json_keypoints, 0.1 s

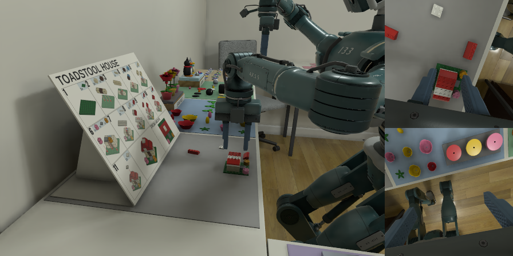R 329 -208 258, 0 0 -100, 0 -100 0, 110. L 392 223 56, -1 -3 -100, -100 -3 1, 41. Base. Camera 367 942 363, 18 -92 -35, -98 -20 1
{"right": {"points": [329.2, -207.9, 377.9, 329.2, -142.9, 257.9, 329.2, -272.9, 257.9]}, "left": {"points": [393.3, 227.3, 175.7, 361.6, 222.6, 56.1, 422.4, 224.4, 55.4]}, "base": [0.0, 0.0, 0.000]}

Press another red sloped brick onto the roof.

{"right": {"points": [329.4, -208.0, 377.5, 329.3, -142.9, 257.5, 329.3, -272.9, 257.5]}, "left": {"points": [389.1, 221.8, 178.7, 358.5, 212.1, 59.1, 418.4, 223.4, 58.4]}, "base": [0.1, 0.1, 0.000]}
